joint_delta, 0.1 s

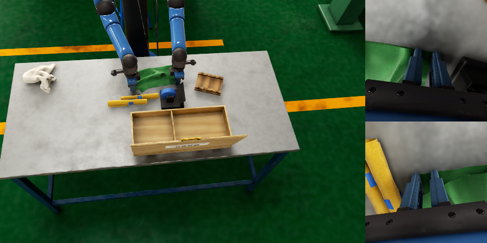R joints -17 20 63 0 -83 -76, 530 -82 874, 0 0 -100, -100 -5 0, 18. L joints -6 15 71 0 -86 -81, 518 172 874, 0 0 -100, 100 5 0, 17. Torso joints 836. Base. Camera 1534 -88 2312, -46 15 -88, 18 98 8

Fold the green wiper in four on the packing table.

R500501497500502500494 L500502494500504500495 B500500500
